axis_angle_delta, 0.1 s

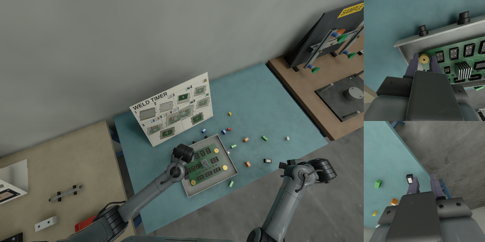R 261 -510 936, 0 0 -100, -100 0 0, 32. L 309 -5 895, 0 0 -100, -2 -100 0, 31. Base. Camera 216 2 1714, 36 1 -93, 3 -100 0

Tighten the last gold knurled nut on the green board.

right position: 0.0 0.0 0.0
left position: 0.0 0.0 0.0; rotation: 0.00 0.00 1.00 27.0
base: 0.0 0.0 0.0
